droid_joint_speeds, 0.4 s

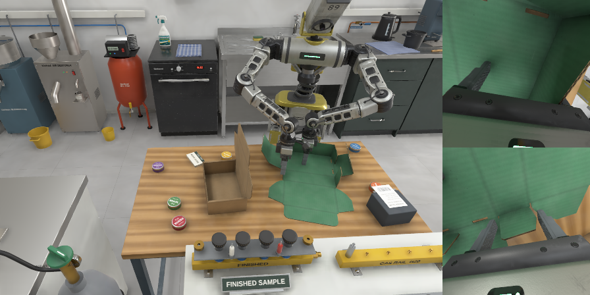R joints 75 18 -104 78 67 -65 -23, 506 -64 42, 21 0 -98, 98 1 21, 78. L joints 73 18 -111 97 67 -67 -3, 362 35 13, 3 0 -100, -100 -1 -3, 95. Torso joints 477. Base. Camera 1501 -129 883, -78 -18 -61, -23 97 1

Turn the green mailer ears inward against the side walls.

[0.04, 0.15, -0.13, 0.52, -0.57, 0.02, 0.59, 0.29, 0.00, 0.00, 0.00, 0.00, 0.00, 0.00, 0.00, 0.14, 0.000, 0.000, 0.000, 0.000]
